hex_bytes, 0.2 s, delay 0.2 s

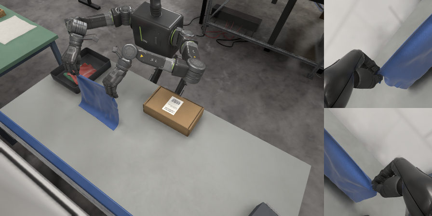R -417 804 810, -5 99 -15, -31 -16 -94, 0, tips 14 41 125, 21 51 126, 4 50 126, -13 47 122, -27 49 109. L -215 806 676, -2 98 -21, 75 15 65, 0, tips 15 -46 123, 19 -54 126, 2 -47 125, -13 -47 121, -28 -49 109. Base. Camera 1883, 2 80 59, 100 -3 0

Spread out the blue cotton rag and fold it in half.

81A78F82E8227F7812FFF80080080080080080080080080080080080080080080082886981F800800800FFF800800800800800800800800800800800800800800800800800800
